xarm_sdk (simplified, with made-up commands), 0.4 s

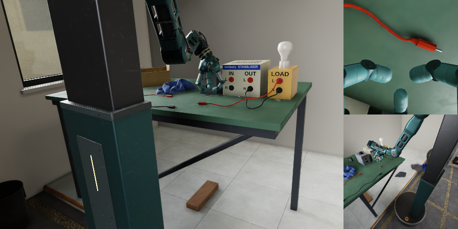R 504 105 57, 5 3 -100, -15 99 2, 26, tips 0 -21 137, 18 11 137, -19 11 136. Base. Camera -435 -523 305, 70 65 -30, 66 -74 -8
arm.set_servo_cartesian([503.8, 105.1, 56.8, 178.9, 3.1, -171.5])
arm.set_gripper_position(150)
arm.move_thumb(0.0, -21.3, 136.9)
arm.move_index(18.4, 10.6, 136.8)
arm.move_middle(-18.6, 10.8, 136.2)
base.move(0.0, 0.0, 0.0)

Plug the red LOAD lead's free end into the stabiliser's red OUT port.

arm.set_servo_cartesian([485.3, 129.5, 50.4, 181.5, 0.5, -162.5])
arm.set_gripper_position(151)
arm.move_thumb(0.0, -21.1, 136.8)
arm.move_index(18.1, 11.0, 136.9)
arm.move_middle(-18.5, 11.1, 136.0)
